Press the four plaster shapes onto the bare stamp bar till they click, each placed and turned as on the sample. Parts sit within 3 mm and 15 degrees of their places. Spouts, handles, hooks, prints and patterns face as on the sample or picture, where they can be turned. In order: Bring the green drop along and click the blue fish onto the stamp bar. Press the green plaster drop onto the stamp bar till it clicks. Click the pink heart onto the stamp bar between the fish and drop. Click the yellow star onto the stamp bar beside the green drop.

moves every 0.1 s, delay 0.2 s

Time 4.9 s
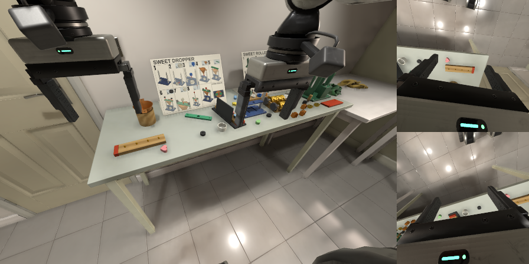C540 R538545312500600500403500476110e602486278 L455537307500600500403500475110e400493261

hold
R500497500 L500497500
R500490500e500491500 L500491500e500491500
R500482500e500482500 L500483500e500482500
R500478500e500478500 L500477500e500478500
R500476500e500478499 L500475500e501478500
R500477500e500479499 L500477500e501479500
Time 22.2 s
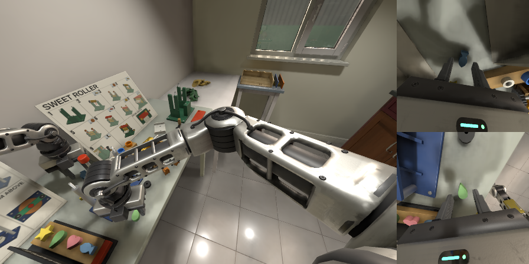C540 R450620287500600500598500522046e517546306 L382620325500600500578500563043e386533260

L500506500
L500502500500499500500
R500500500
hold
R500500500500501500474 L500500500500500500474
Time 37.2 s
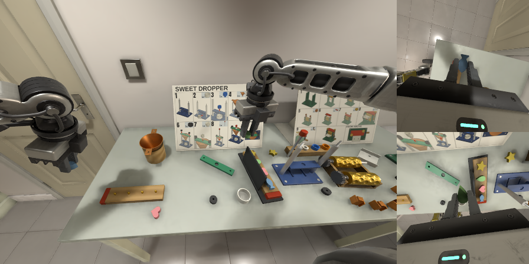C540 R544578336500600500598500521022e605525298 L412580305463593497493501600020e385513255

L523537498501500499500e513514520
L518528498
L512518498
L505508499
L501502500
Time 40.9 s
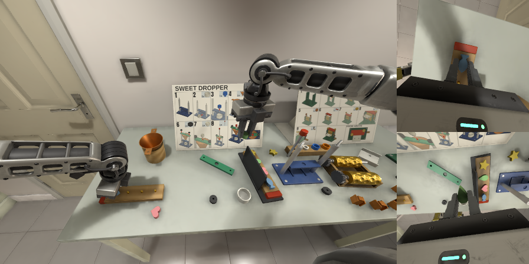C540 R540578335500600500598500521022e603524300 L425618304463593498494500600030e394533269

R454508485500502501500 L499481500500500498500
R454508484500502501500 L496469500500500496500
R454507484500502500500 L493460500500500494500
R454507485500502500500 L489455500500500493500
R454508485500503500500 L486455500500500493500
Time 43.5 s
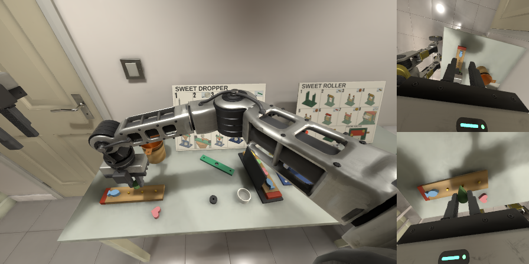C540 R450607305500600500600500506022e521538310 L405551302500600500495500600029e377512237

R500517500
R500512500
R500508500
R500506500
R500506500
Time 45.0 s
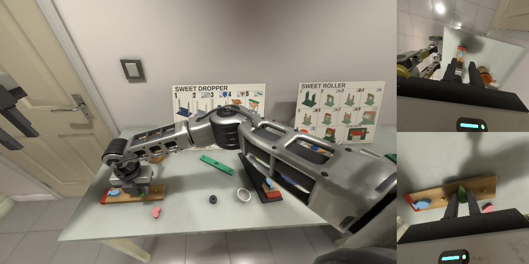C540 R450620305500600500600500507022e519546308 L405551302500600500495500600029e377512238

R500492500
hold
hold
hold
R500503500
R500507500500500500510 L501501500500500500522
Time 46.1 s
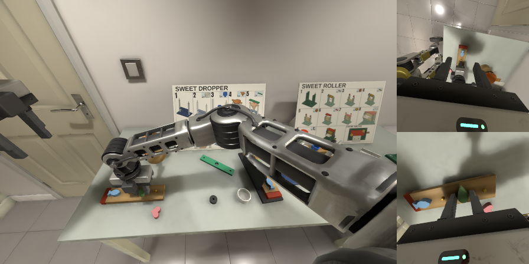C540 R450619305500600500600500507031e520545308 L410555301500600500504500600051e377513238

R530474513499492500526 L540533493500529500500e505503516
R539476516498491500500 L540533493500532500500
R543479518498490499500 L538533492500533500500
R544483518498489499500 L537533492500533499500
R545486518498489499500 L536533493500532499500
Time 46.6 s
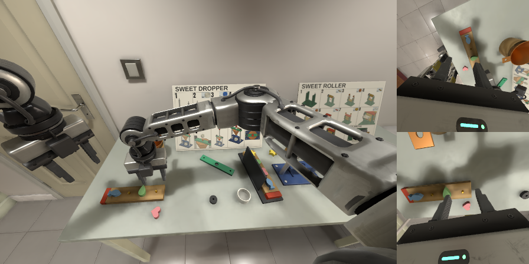C540 R465606312500600497598501520057e533538315 L431574297500600500556500583051e379516245

R546487519498488499500e542487504 L536533493500532500500
R546488519498487499500 L536534493500533500500
R546488518498487499500 L536536494500532499500
R547488518498487498500 L535538494500530499500e523514530
R547489518498486498500 L532538494501526500500e525516528
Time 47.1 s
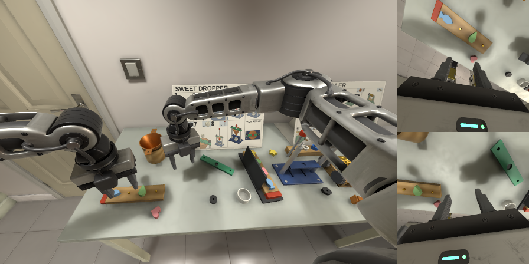C540 R491598322502600494591500543057e558531318 L451592293500600500594500534051e387523260

R548489517498486498500 L527537495501522500500
R547489517498486498500 L517530496500516499500
R547490517498486498500 L508521498500510499500
R548492516498486498500 L503511500
R549493516498485498500
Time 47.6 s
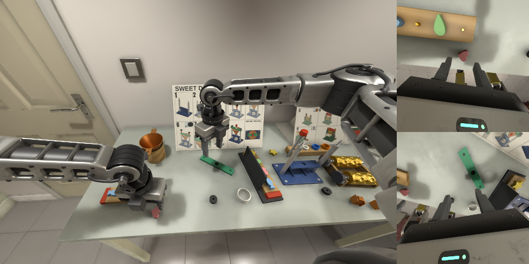C540 R517591331507599492576500565057e579527314 L465611290500600500600500492051e398532274

R549494516498485498500
R549496516499486498500e526496484
R549499516499486498500e524498484
R549502515499486498500e522500484
R549506514499487498500
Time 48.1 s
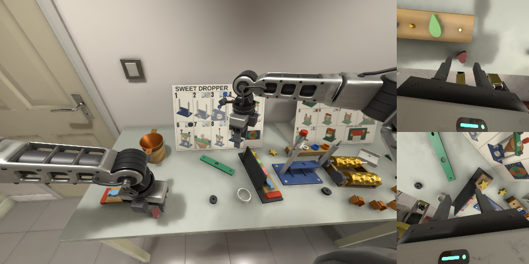C540 R544589340512599492556500583057e596527305 L466613290501600500600499490051e399535274

R549509515499487498500
R548513514499488497500
R547517513500488498500
R545521512500489498500
R542525511500490498500
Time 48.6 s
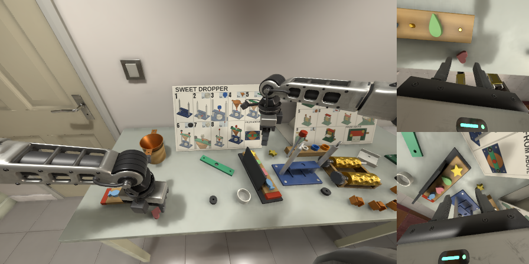C540 R571594348517598493534501594057e606529297 L466614290501600500600499491051e399535274

R536531509500490498500
R529533507500492498500
R518528504500494499500
R508520502500496500500
R502510501
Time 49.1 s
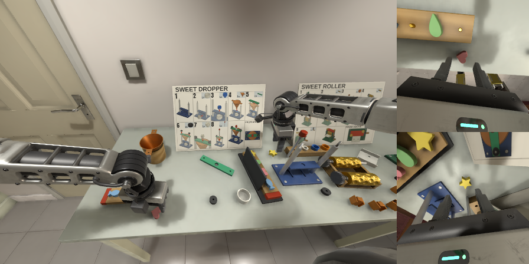C540 R592610353522598496517501599057e610534293 L466614290501600500600499491051e399535274

R500503500
hold
hold
R499508502 L499510499500501501500
R499517504500499499500 L498519499
R499520503500499499500 L498520500
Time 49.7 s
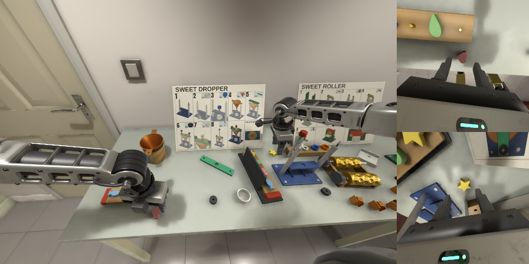C540 R593614353521598496515501599057e609536294 L466614290501600500600499491051e399535274

R499518502 L498518500
R500514500e496502504 L499514500
R500510500 L500510500
R500505501 L500505500
hold
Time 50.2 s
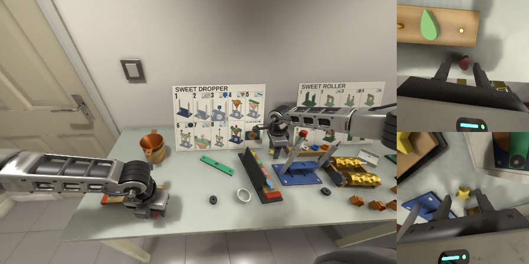C540 R592623354522597496514500599057e606538297 L465623290500600500599500490051e400540275

hold
R500500500500500500474 L500500500500500500474
hold
hold
hold
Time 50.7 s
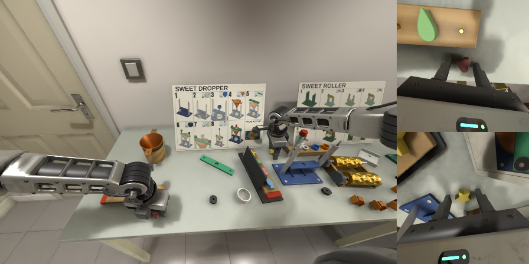C540 R592624355522597497514500599045e606538297 L465624290500600500599500490039e401541275

R500499500 L500499500
R500493500500500500496 L500494500500500500496
R500487500 L500487500
R500479499 L500479500
R500473500 L500473500e497483499
R499475500 L500475500e497483499
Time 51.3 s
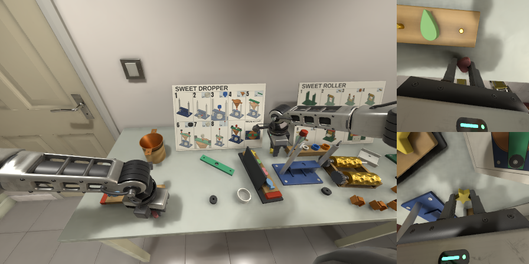C540 R592621354522597497514500599033e607537296 L465621290500600500599500490028e400539274

R500482500 L500482500e498488499
R500490500 L500491500
R500497500500500500500
L500500500
hold
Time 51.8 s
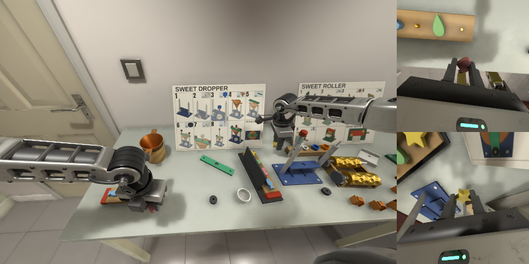C540 R592610354522597497514500599033e609534294 L465611290500600500599500490028e399533274

R499500500 L500499500500501500500
R493495498 L500491500500506500500
R485488495 L499480501500513500500
R475481492500499500500 L495472503500521500500
R468476489500498500500 L490469505500528500500
R464472487500498500500 L483474510500531500500
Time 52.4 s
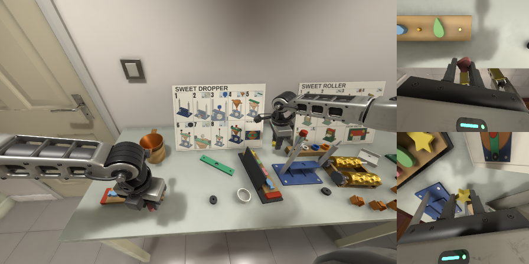C540 R589608353522597497514500599033e609533294 L465606290500600500598500480028e398530273

R462472486 L477482513500532500500
R461472486500498500500 L474490514500532500500
R461474485 L473496514500532500500
R459480484499498501500e486490512 L472500515500532500500e489498486
R456487483499497501500e483489514 L472503515500532500500
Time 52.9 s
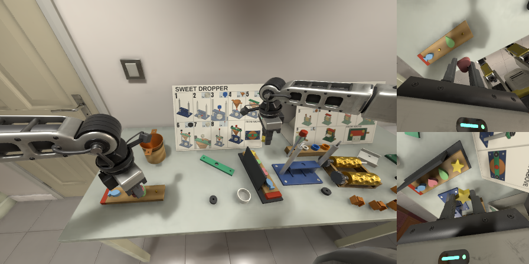C540 R569593346522597498510499599033e607529296 L455594296500600500571500430028e391523266

R455496482 L473511515500531500500
R455502482500498500500 L476518513500529501500
R457506483 L485521508500522501500
R461508485500499500500 L494518504500515500500
R470507489500499501500 L498510501
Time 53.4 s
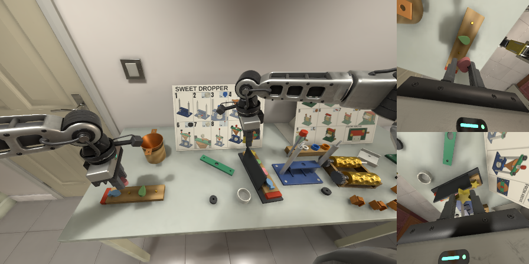C540 R545587337522597499506500600033e597525305 L440598304500600500520500402028e386525260

R480504493500499501500 L500503500500502500500
R490502496
L500500500
hold
hold
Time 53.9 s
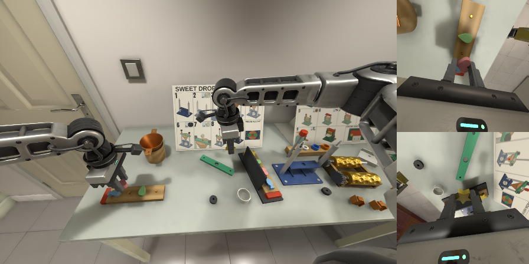C540 R531590332522598499504499600033e587526311 L438603305500600500506500400028e386528260

R500500500 L500508500500500500490
L500516500
L499522500501500500500
L499524501
L500521501
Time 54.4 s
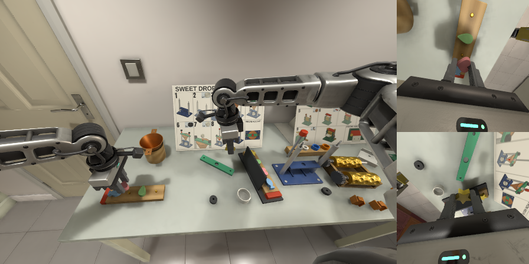C540 R531590331522598499505500600033e587526310 L438608305500600500506500400027e386529261

L500517500
L500512500
L500508500
L500506500
L500507500
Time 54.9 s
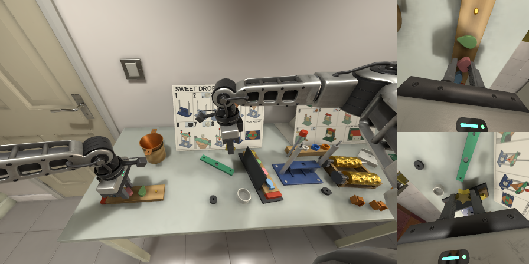C540 R531590331522598499504500600033e587526310 L438618305500600500506500400027e387535262

L500508500
L500508500
L500512500
L500515500
L500515500
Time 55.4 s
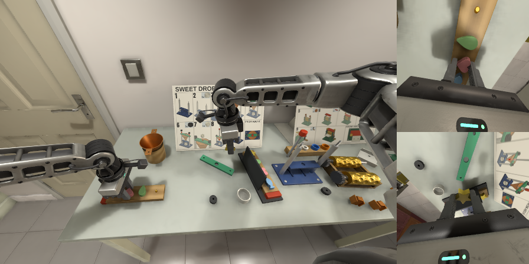C540 R530590332522598500504499600033e587526311 L438620305500600501506501400027e387536263

L500514500
L500510500
L500505500
L500499500e500497500
L500494500e499494499
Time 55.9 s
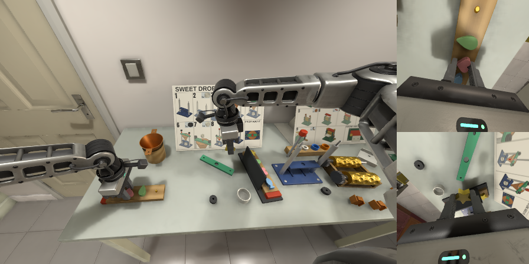C540 R531590332522598500504499600033e587526311 L438620305500600500506500400027e387536263

L501493500e499493500
Re500500500 Le499497500
L500498500
hold
hold
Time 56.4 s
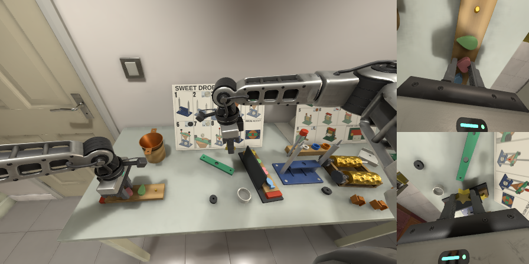C540 R531589331522598500504499600033e587526310 L438618305500600500506500400027e387535262

hold
L500503500
L500507500500500500510
L500506500500500500509
hold
hold
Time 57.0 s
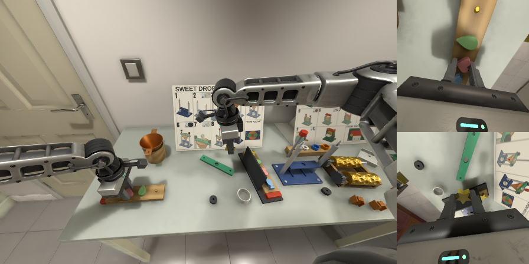C540 R531590331522598499504500600033e587526311 L438620305500600500506500400036e388535262

R499500499 L500498500
R491501497 L499490500
R480501493500499500500 L497479500
R468501488 L492467499
R459502484500498500500 L487458498
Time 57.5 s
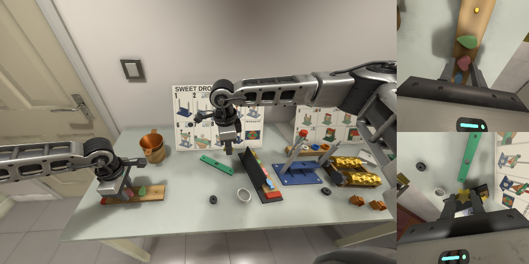C540 R528590330522598499504500600033e585526311 L438617305500600500506500400036e387535262

R454503483 L483454498
R452503482500498500500 L480453498
R452502481500498501500 L478454498e490479478
R452503482500498501500 L476455498
R452504482500497500500 L474456498
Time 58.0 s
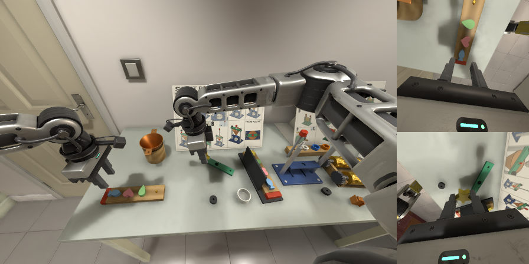C540 R504591321523597500501500600033e565527317 L429593304500600501506501400036e382525253

R452506482500497500500e453503497 L473456498
R452507482500498501500 L473456497
R454510482500498501500 L474457497
R457515484 L475459497
R462517486500498500500 L477461498
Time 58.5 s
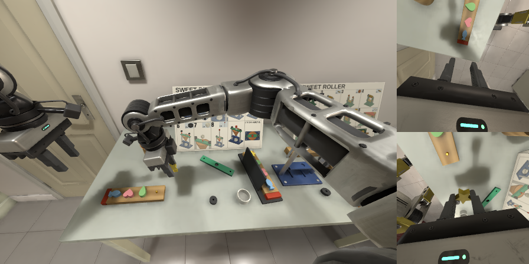C540 R477595312522598501496500600033e539530317 L415569303500600501506501400036e377517242

R475518490 L483470498
R487516495 L489480498
R495510499 L495490499
L499497500
hold
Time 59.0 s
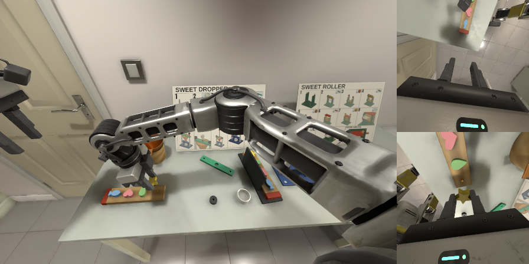C540 R463604306522597501494500600033e521536310 L405552301500600501506501400036e377514237

hold
R501507500500500500490
R501516500
R501522500
R500523500
R500521500
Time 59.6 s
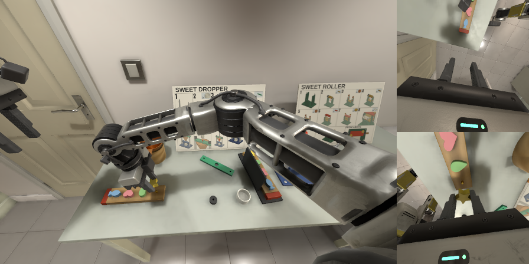C540 R463608306522597501494500600033e521539310 L405552301500600500506500400036e377513237

R500516500
R500511500
R500508500
R500507500
R500507500
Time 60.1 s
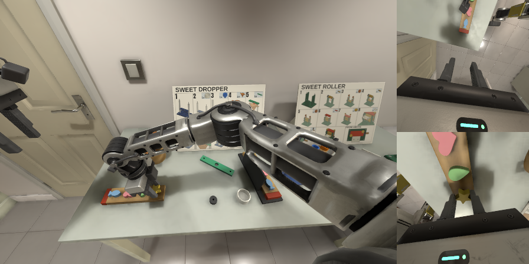C540 R463618306522597501494500600033e520544309 L405552301500600500506500400036e377513237

R500507500
R501508500
R501511500500500501500
R502514500
R502515500
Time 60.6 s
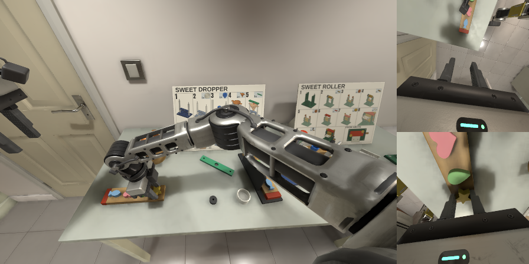C540 R463621306522597501494500600033e519546308 L405552302500600500506500400036e377513237

R502514500
R501510500
R501505500
R501499500
R500494500
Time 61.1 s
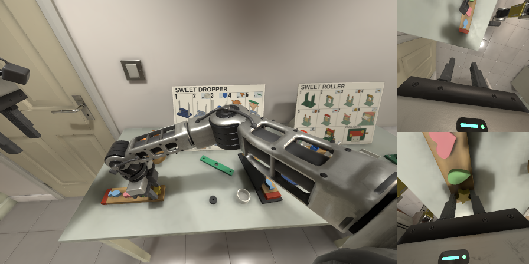C540 R463620306522598501494500600033e519546308 L405552302500600500506500400036e377513237

R500493500
hold
hold
hold
R500503500
R500506500500500500510
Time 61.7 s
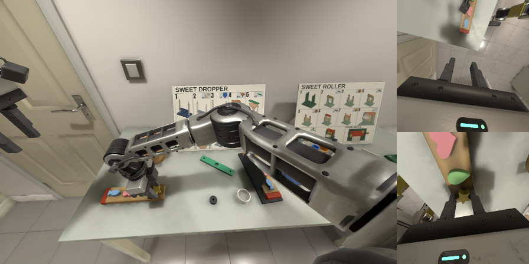C540 R463619306522598501494500600033e520544309 L405552301500600500506500400036e377513237

R500505500500500500509
R500501500
R500492500
R501483499
R505472497
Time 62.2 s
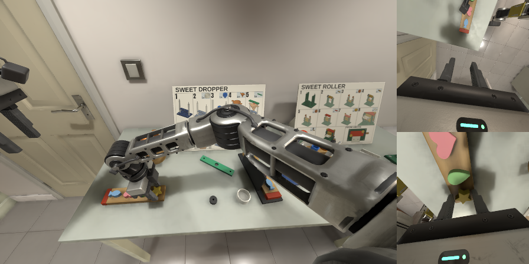C540 R463620306522598501494500600042e520545308 L405552301500600500506500400036e377513237

R509464494
R515462491
R519463487500500500528
R522467485
R522473485
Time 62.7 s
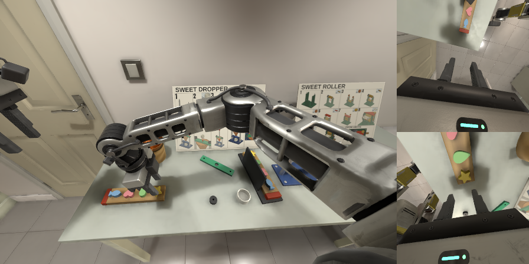C540 R468602303521598501494500600042e525536312 L405552301500600500506500400036e377513237

R518480488
R512487492
R506494496
hold
hold
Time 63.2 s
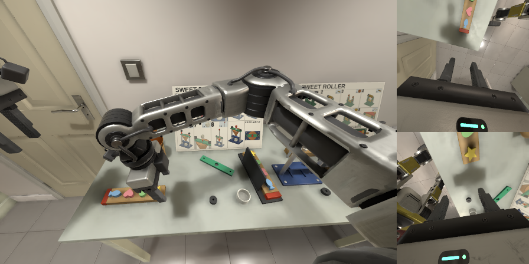C540 R477591296521598502494500600070e534529316 L405552301500600500506500400036e377513237

hold
hold
hold
hold
hold
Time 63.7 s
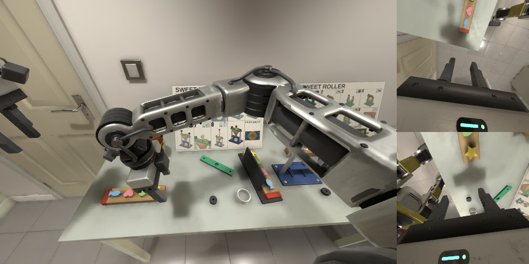C540 R477590296522598501494500600070e534528316 L405552301500600500506500400036e377513237

hold
hold
hold
hold
hold
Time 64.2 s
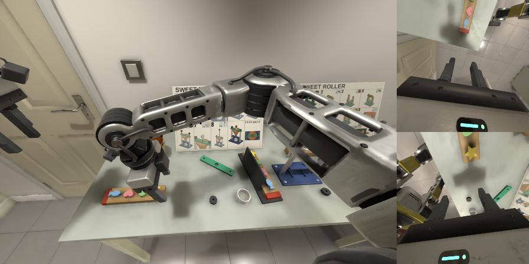C540 R477591296522598501494500600070e534528316 L405552301500600500506500400036e377513237

done
